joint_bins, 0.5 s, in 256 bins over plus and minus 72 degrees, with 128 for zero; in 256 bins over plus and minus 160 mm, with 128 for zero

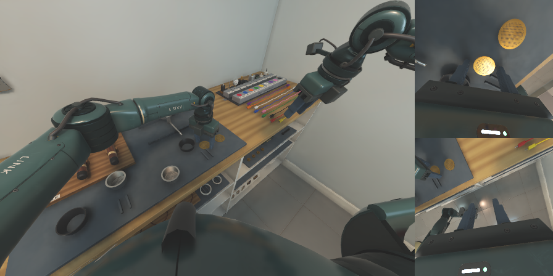R joints 134 73 -115 117 -79 85 25, 418 -318 227, 28 9 -96, 30 -95 0, 39. L joints 86 -3 -97 58 -89 82 20, 519 -57 28, -1 -1 -100, -66 -75 1, 62. Torso joints 385. Base. Camera 110 -12 456, 71 -10 -70, -14 -99 0

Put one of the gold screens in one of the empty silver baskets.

128 128 128 128 128 128 128 90 127 128 128 128 128 127 128 143 128 128 128 128
